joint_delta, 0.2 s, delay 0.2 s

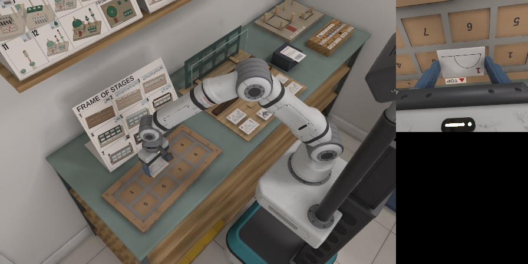R joints -44 40 91 0 49 41, 485 407 83, 0 -1 -100, -6 100 -1, 81. Torso joints 490. Base. Camera -80 797 1129, 42 -46 -78, -72 -69 2

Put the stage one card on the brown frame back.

R436625289500582557494 B500500500
